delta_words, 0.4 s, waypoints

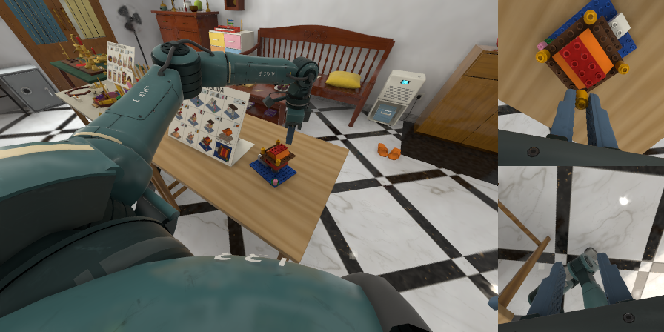R 440 366 13, 0 100 0, 48 0 -88, 39. L 140 342 476, 0 100 0, 21 0 98, 14. Base. Head 35 45. Camera 511, 0 71 71, 100 0 0

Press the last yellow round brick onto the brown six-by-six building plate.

R right 0 L right 26 down 35 near 5 tipaway 0 close 14 B500500500
